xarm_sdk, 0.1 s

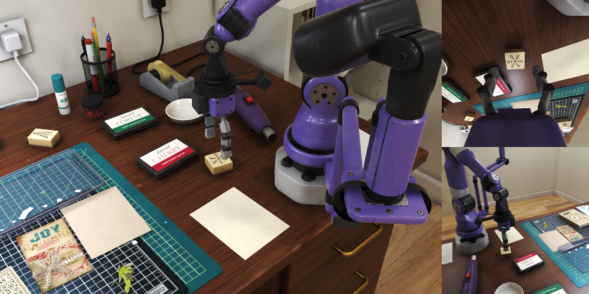R 182 -20 63, 0 0 -100, -49 87 0, 62. Camera 109 714 600, 7 -80 -60, -100 -8 -1
arm.set_servo_cartesian([182.2, -19.7, 62.9, 179.8, -0.1, -150.6])
arm.set_gripper_position(641)

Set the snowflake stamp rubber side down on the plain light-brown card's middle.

arm.set_servo_cartesian([182.2, -19.7, 51.9, 179.8, -0.1, -150.7])
